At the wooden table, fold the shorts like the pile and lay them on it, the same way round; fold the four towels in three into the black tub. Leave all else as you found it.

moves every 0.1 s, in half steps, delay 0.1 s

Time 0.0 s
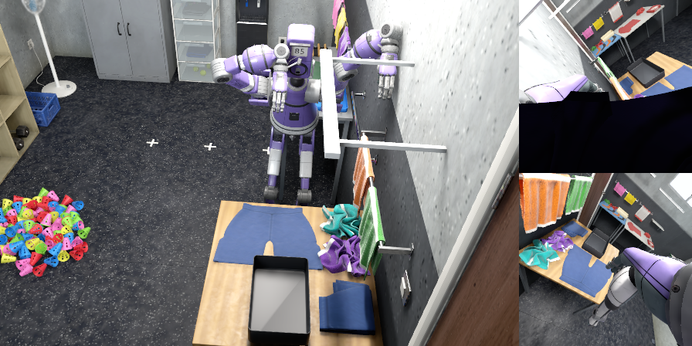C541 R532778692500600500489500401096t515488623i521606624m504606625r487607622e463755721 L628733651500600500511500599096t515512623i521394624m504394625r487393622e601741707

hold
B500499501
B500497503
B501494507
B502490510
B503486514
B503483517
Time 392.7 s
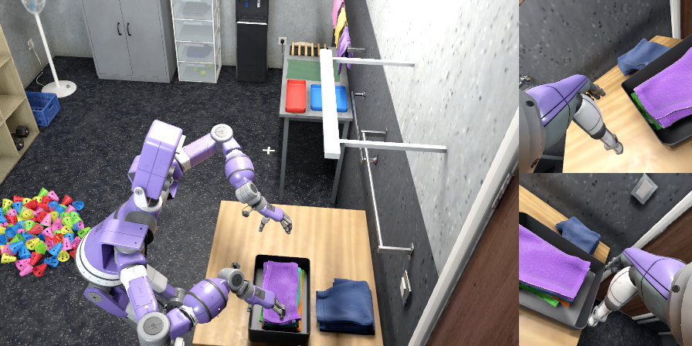C541 R512856472508600499599492489096t515488623i521605625m504606625r488606622e426808423 L523856574508600499401508510096t515512623i521396625m504394626r487394622e462792647

R447502457 L460502586501500497500
R448504454499500498500 L462506589501500497500
R449506456500500496500 L464504588500500496500
R451506457500500496500 L463504584
R455504459 L467506575501500497500
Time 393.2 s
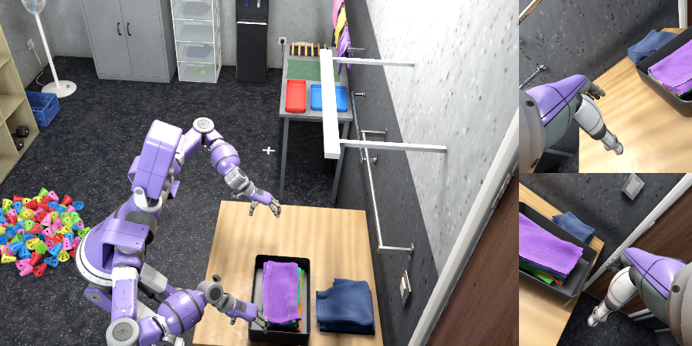C541 R498857460512599499599488489096t515488623i521606624m504606625r488606622e405805418 L512857598512599498401513510096t515512623i521396625m504394625r487393622e438799664

R465504465499500498500 L476506562
R476504475 L483504547
R487504486 L490502527500500500500
hold
hold
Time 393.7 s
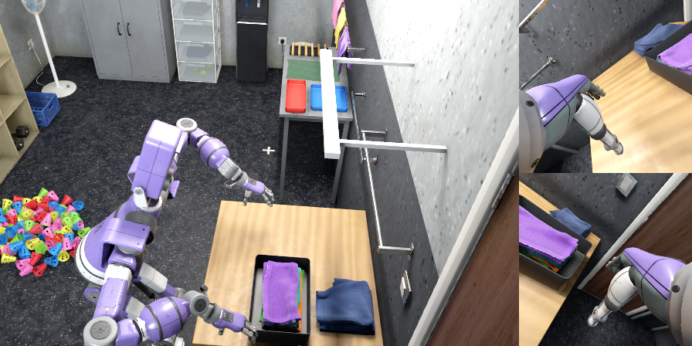C541 R491858454513599498599487490096t515488623i521606624m504606625r488606622e396803418 L507858610514599498402514511096t515512623i521396625m504394625r487393622e425803668

R502500499
hold
hold
hold
hold
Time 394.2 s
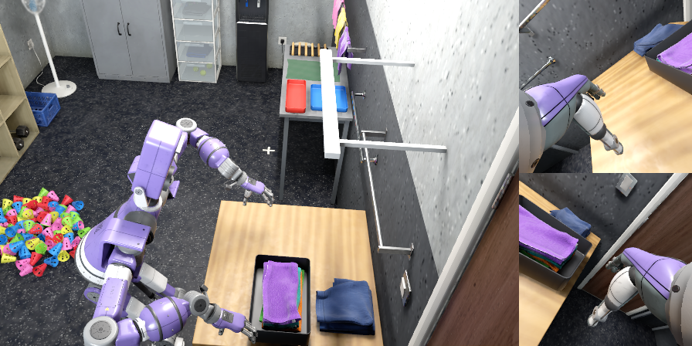C541 R491858454513599498599487490096t515488623i521606624m504606625r488606622e396803418 L507858610514599499402514511096t515512623i521396625m504394625r487393622e425803668

hold
hold
hold
hold
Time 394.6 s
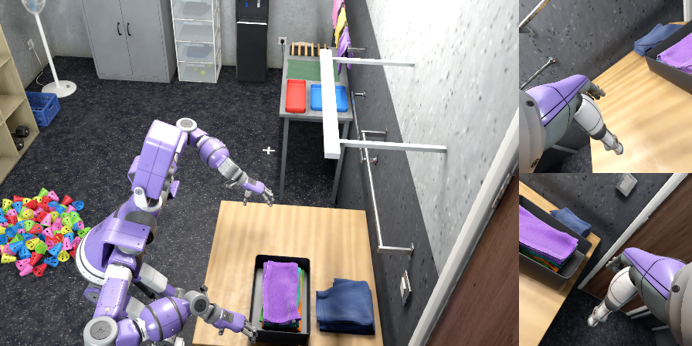C541 R491858454513599498599487490096t515488623i521606624m504606625r488606622e396803418 L507858610514599499402514511096t515512623i521396625m504394625r487393622e425803668

hold
hold
hold
hold
hold
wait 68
done
